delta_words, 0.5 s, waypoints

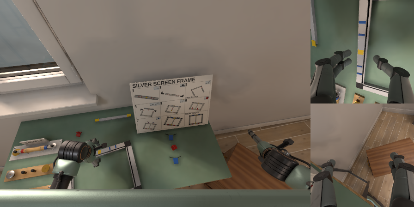R 485 648 212, 47 73 50, 63 13 -77, 126, tips 0 -75 146, 12 74 147, -12 74 147. L -287 740 206, -3 97 25, 32 25 -91, 52, tips 0 35 146, 12 -34 147, -12 -34 147. Base. Head 0 56. Camera 801, 0 83 56, 100 0 0

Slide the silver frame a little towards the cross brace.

R near 1t500500500i500500500m500500500 L right 6 up 15 near 8 tipaway 11 tipleft 1 open 2t500501500i500499500m500499500 B500500500
